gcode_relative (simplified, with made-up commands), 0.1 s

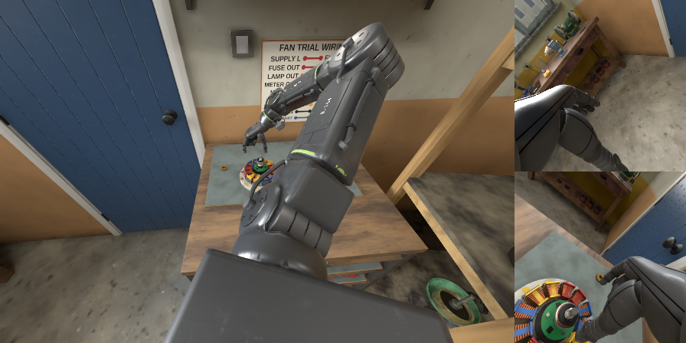R 226 -622 992, -6 4 -100, 97 23 -5, 46, tips 12 -1 105, 13 78 106, 5 36 62, -8 34 55, -18 33 50. L 504 263 1066, 0 0 -100, -100 0 0, 81, tips 13 10 103, 18 -89 104, 3 -90 105, -11 -90 102, -24 -88 86. Base. Head -75 43. Camera 72 -81 1406, 19 -71 -68, -97 -26 0

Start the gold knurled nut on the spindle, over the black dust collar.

T1 G91 G1 X19.6 Y-1.7 Z-7.8 A-0.3 B-0.2 C0.0 S33.2
T1 M100 (thumb) 0.1 1.8 -0.2
T1 M100 (index) 0.0 -2.8 0.2
T2 G91 G1 X0.3 Y-0.1 Z-0.1
